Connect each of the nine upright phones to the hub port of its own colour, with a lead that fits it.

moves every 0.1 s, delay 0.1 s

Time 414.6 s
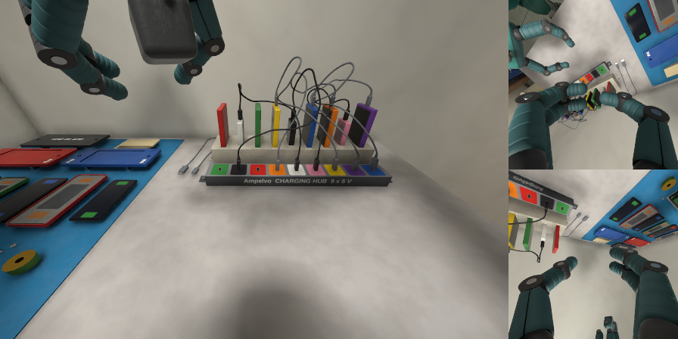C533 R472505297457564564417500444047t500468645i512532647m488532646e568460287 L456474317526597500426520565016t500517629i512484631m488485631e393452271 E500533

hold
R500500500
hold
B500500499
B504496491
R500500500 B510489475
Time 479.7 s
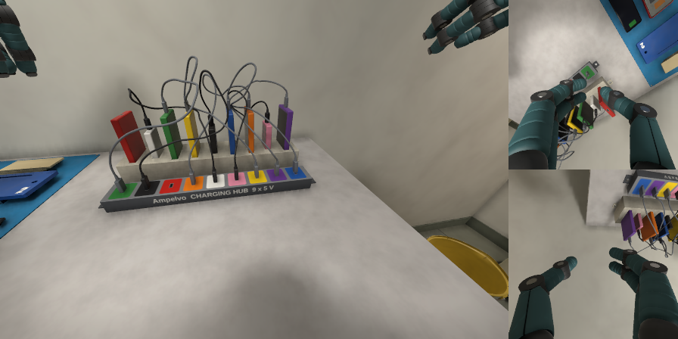C533 R570495325474564572406500466047t500467645i512531647m488531647e634446226 L424502310499600500415500553019t500519645i512483646m488482647e376462256 E500533

B515502456
B509502472
B503501489
hold
hold
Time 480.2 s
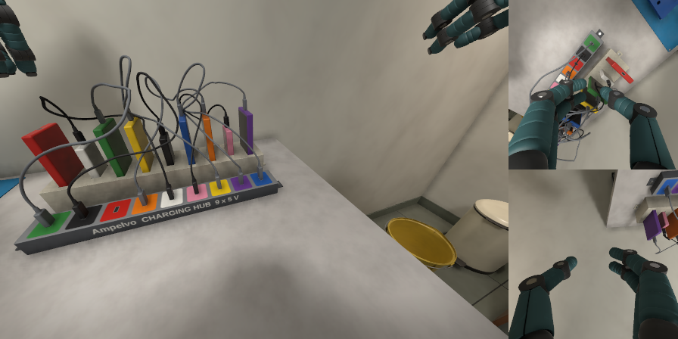C533 R570495325474564572406500466047t500467645i512531647m488531647e634446226 L424502310499600500415500553019t500519645i512483646m488482647e376462256 E500533

hold
hold
hold
hold
L499500500m500502499
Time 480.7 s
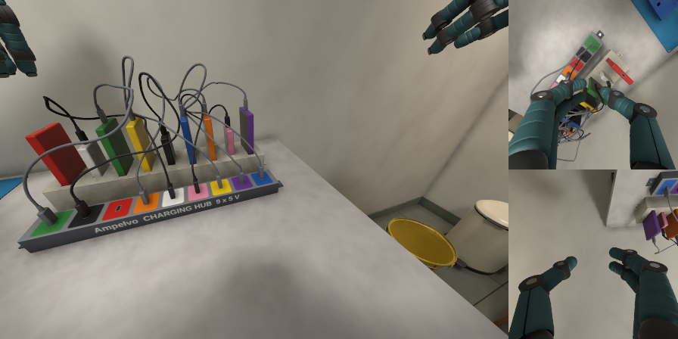C533 R570495325474564572406500466047t500467645i512531647m488531647e634446227 L424502310499600500415500553019t500519645i512483646m488482647e376462256 E500533

L493499502t500496500i500504500m500506499
L485498505500499500500
L472497509500498500500t500496500i500505500m500505500
L460496513500498500500t500496500i500505500m500504500
L451495518500497500500t500496500i500505500m500504500
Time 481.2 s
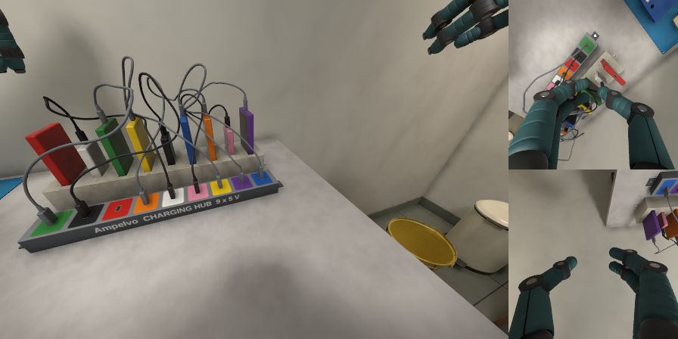C533 R570495325474564572406500466047t500467645i512531647m488531647e634446227 L418501313500600500415500552011t500515645i512486646m488488646e375462255 E500533

L448497523500496500500t500496500i500505500m500505500
L455504530500496500500t500496500i500505500m500504500
L469511536501497500500t500496500i500505500m500505500
L490518540501497501500t500496500i500504500
L509525542500497501500t500499500i500501500m500501500
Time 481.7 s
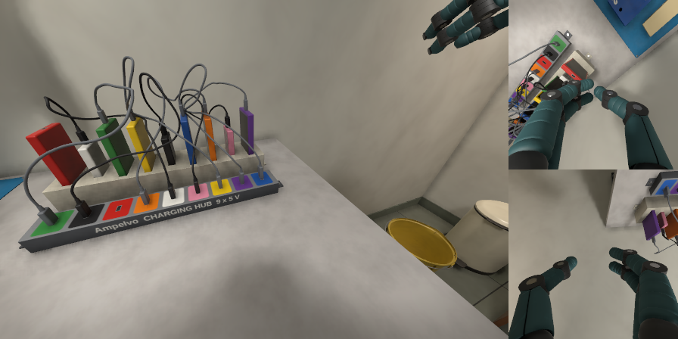C533 R570495325474564572406500466047t500467645i512531647m488531647e634446227 L395502327501600500412501547000t500509645i512493647m488494646e376462257 E500533

L525532540500497501500t500491496i500507497m500507497
L534537536t500479488i500517491m500517491
L536541532t500470479i500525485m500525485
L534546527t500476483i500520488m500520488
L530551521501499500500t500484489i500514492m500514492
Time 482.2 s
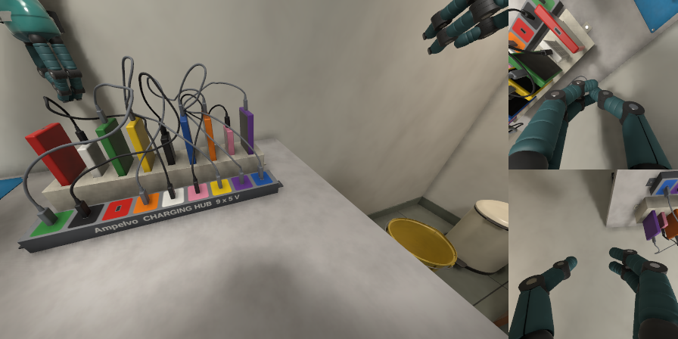C533 R570495325474564572406500466047t500467645i512531647m488531647e634446227 L406519346500600499410501543000t500502642i512499645m488499645e394470274 E500533

L526554515t500492495i500507496m500507496
L520551510t500497498i500503499m500502499
L515544507t500503501i500498501m500498501
L510533505t500505502i500496502m500496502
L507521503
